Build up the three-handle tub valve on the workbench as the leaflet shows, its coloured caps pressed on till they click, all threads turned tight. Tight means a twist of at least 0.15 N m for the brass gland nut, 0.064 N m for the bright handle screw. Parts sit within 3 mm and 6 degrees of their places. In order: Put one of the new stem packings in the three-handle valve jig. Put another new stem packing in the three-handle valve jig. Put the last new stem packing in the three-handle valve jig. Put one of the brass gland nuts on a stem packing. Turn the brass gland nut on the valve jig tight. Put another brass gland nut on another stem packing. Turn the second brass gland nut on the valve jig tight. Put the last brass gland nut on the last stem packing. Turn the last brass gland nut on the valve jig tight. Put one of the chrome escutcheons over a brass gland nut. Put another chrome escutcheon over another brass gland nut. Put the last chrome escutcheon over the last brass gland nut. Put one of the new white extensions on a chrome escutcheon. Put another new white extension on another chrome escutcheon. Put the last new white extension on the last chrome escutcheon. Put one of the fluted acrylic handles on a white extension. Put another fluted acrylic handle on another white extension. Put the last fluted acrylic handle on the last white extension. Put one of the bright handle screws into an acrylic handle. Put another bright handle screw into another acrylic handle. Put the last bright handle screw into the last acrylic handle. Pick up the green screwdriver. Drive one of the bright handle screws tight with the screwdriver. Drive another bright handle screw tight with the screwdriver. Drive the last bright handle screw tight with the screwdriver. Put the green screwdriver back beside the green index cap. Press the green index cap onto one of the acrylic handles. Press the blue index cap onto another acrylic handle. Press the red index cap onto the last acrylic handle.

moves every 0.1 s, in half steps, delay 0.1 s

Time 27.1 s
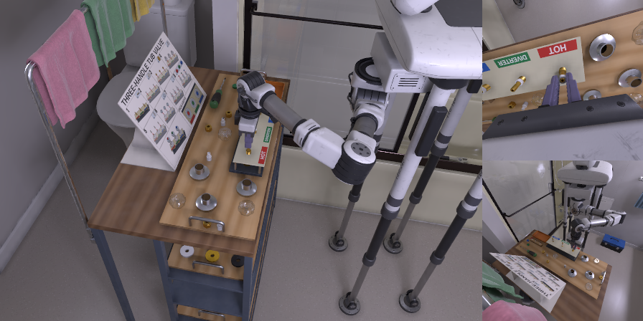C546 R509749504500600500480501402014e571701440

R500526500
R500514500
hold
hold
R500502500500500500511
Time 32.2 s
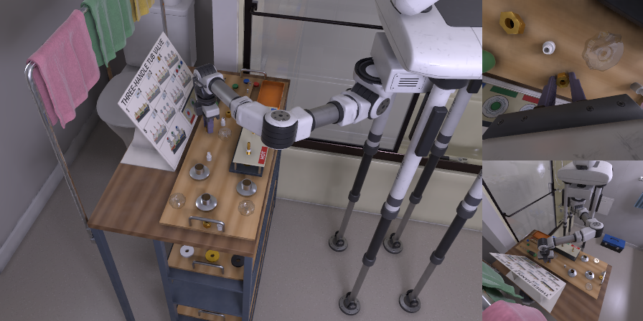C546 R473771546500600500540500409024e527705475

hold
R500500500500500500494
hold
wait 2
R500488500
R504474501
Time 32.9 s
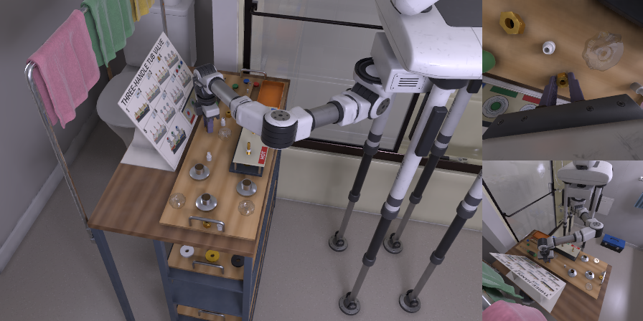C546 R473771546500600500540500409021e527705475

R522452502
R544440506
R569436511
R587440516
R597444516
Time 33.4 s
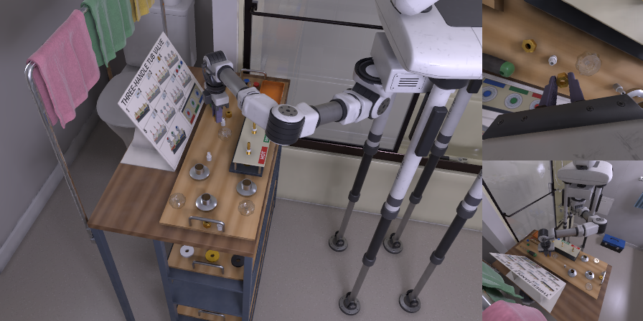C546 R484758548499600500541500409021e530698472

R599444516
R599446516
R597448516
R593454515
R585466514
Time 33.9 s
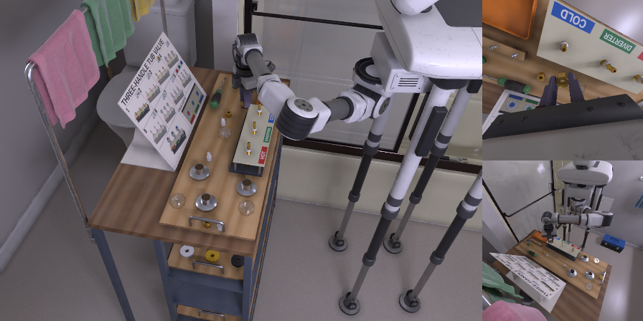C546 R508744552500600500541500409021e537689468

R561488511
R533508506
R512512502
hold
hold
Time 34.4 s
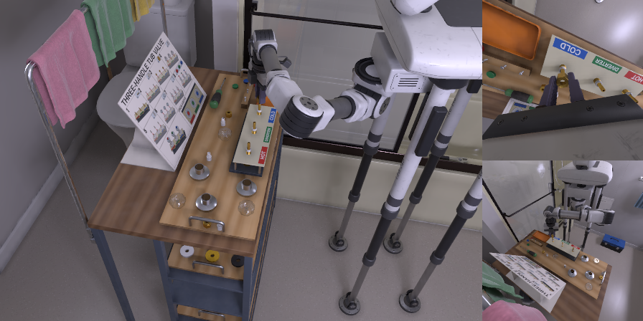C546 R519743554500600500541499409021e539686466

hold
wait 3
R500508500
R498514498
R498518498
R498516500
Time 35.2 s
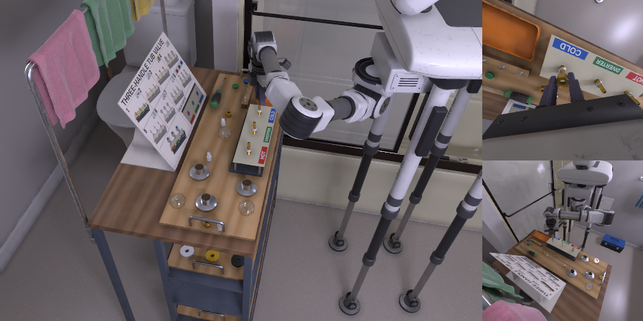C546 R519745554501600500541499409021e539687466

R500520502
R500526500
R500530500
R500532500
R502528500
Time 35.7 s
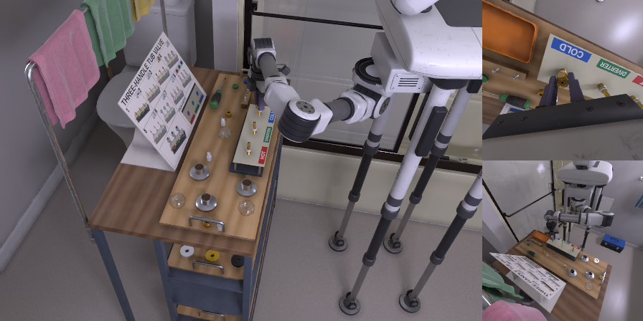C546 R519751554501600500541499409021e538689466

R500520500
R500510500
hold
hold
R500502500500544500500
R500502500500588500500
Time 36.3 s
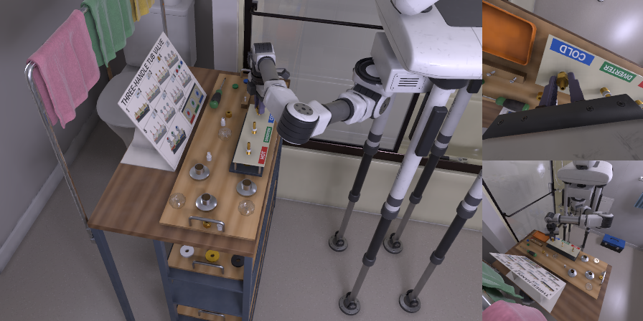C546 R519754554500600500541500409021e537691466

R500502500500612500500
R500502500502612500500
R500502500502612500500
R500502500500614500500
R500502500500614500500
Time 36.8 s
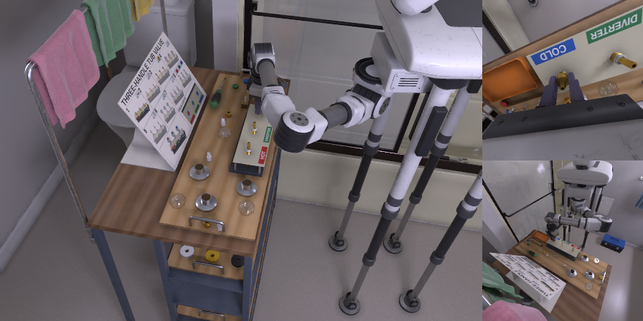C546 R519754554500600500457500410021e536699465

R500502500500608500500
R500502500500580500500
R500502500500550500510
R500502500500524500500
hold
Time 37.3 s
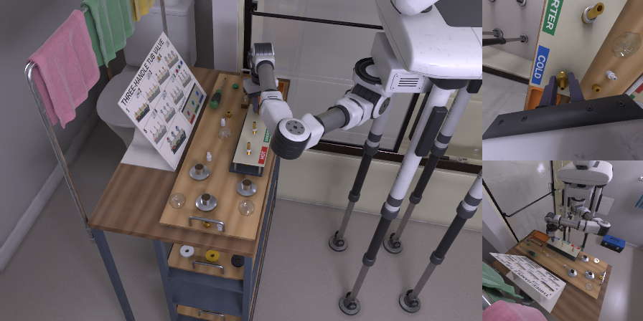C546 R519754554500600500406500465021e534705466

hold
hold
hold
R500500500500492500500
R500500500500454500500
R500500500500414500500
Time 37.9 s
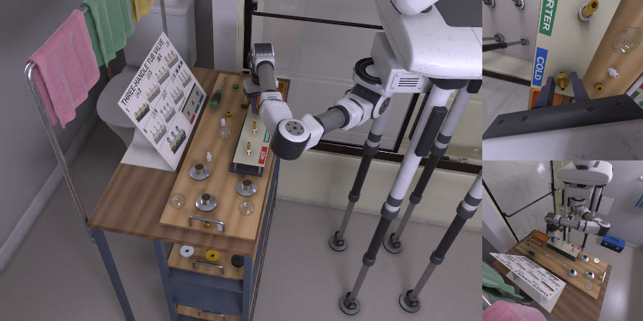C546 R519755554500600500406500467031e534705466

R500498500500390500500e509464498
R500500500500386500500
R500500500500384500500
R500500500500384500500
R500498500500384500500
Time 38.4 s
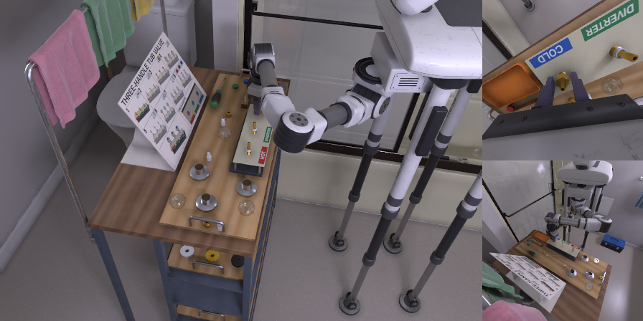C546 R519755554500600500465500406031e536698466

R500500500500386500500
R500500500500386500500
R500500502500386500500
R500500502500384500500
R500500500500384500500e504490499
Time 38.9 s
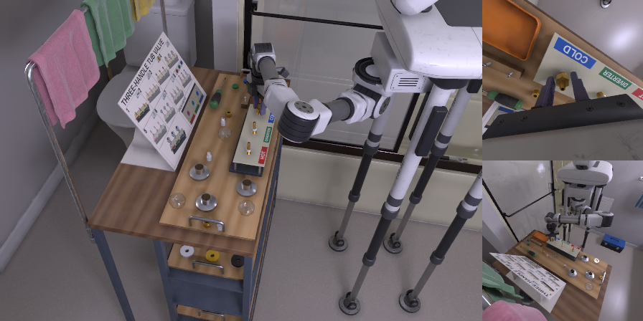C546 R519755554500600500560500420031e538689466

R500500500500384500500
R500500500500386500500e501504494
R500500500500384500500e500504498
R500500500500384500500
R500500500500384500500e500502498
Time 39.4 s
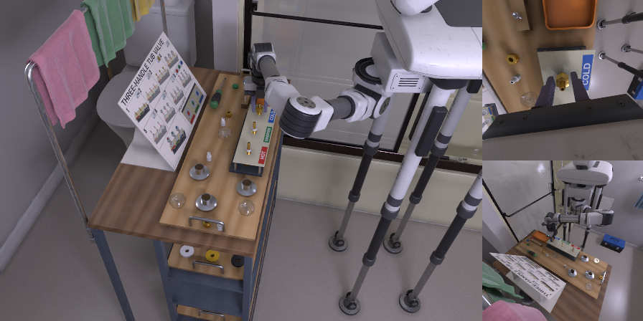C546 R519755554500600500600500509031e539687467

R500498500500386500500e500502498
R500500500500386500500e496512497
R498500498500384500500e500502500
R500500500500384500500
R500500500500384500500e500502500
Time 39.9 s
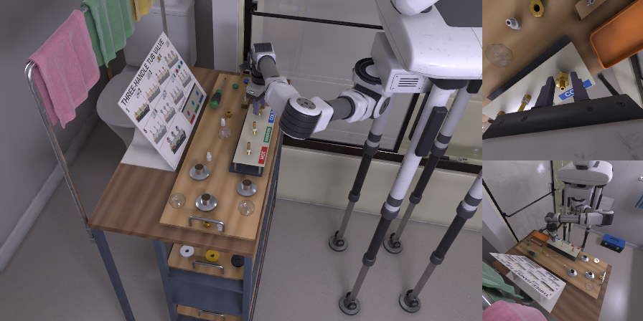C546 R519755554500600500546500589031e539687466

R500500500500384500500e498506502
R500502500500384500500e496512499
R500500500498386500500e498502500
R502500500500392500500
R500500500500430500500
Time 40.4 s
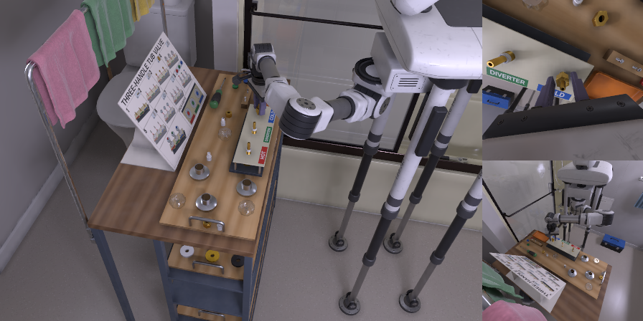C546 R519755554500600500449500586031e539687466

R500500500500470500500
hold
R500500500500500500494
hold
hold
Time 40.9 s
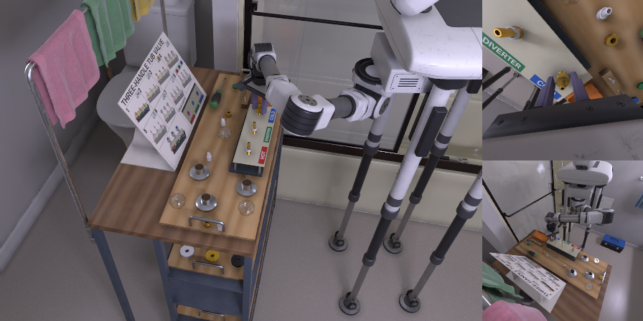C546 R519755554500600500425500566031e539685467

R500500500500500500494
R500500500500500500494
R500500500500500500494
hold
hold
R500500500500500500494
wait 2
R500500500500544500500
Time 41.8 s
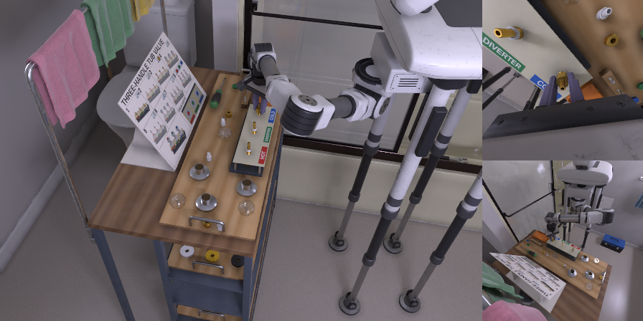C546 R519755554500600500425500566021e539685467

R500500500500588500500
R500500500500612500500e487542494
R500500500500612500500
R500500500500612500500
R500500500500612500500
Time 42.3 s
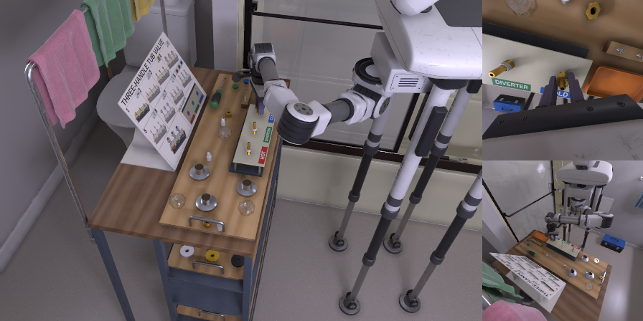C546 R519755554500600500483500599021e537692466

R500500500500612500500e490538498
R500500500500612500500
R500500500500614500500
R500500500500614500500
R500500500500612500500
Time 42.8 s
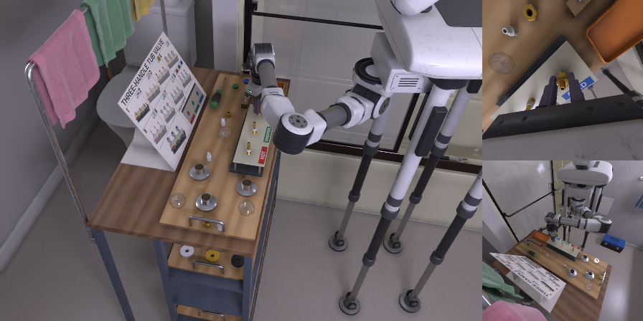C546 R519755554500600500573500569021e535700466

R500500500500612500500
R500500500500612500500e494534499
R500500500500614500500
R500500500500614500500
R500500500500612500500e500498498
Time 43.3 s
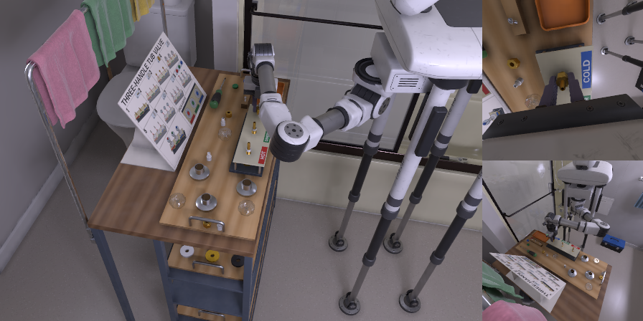C546 R519755554500600500597500478021e533708466

R500500500500612500500e502488498
R500500500500612500500
R500500500500614500500
R502500500500614500500e502492498
R502500500500612500500
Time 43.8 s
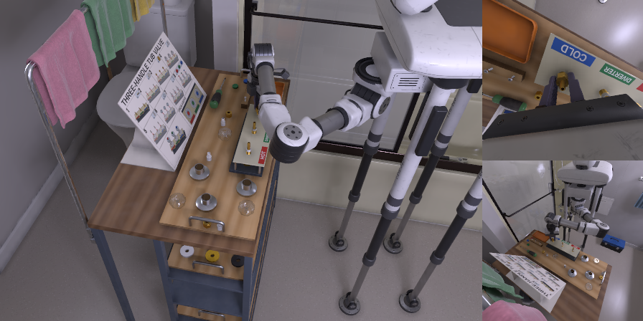C546 R519755554500600500535500406021e533709466

R502500500500612500500e500502500
R500498498500612500500
R502498498500614500500e502490500
R502498498500614500500e505484497
R502498498500608500500
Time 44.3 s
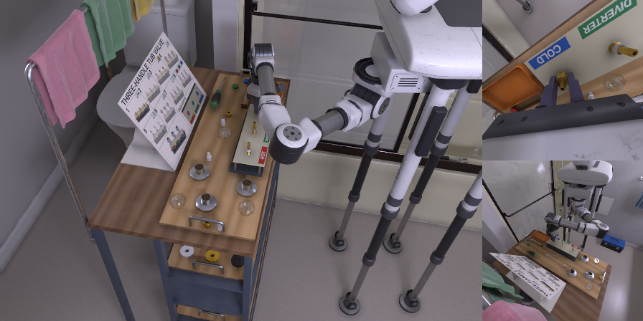C546 R519755554500600500442500419021e533709466

R500498498500580500500
R500498498500548500510
R500498498500522500500
hold
hold
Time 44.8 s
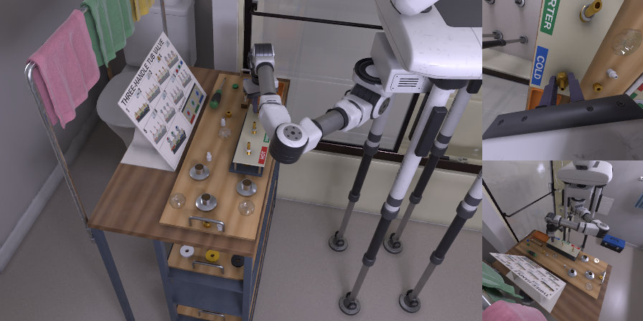C546 R519755554500600500406500466021e533710466

R500500500500492500500
R500500502500454500500
R500500500500412500500
R500500500500390500500
R500500500500386498500
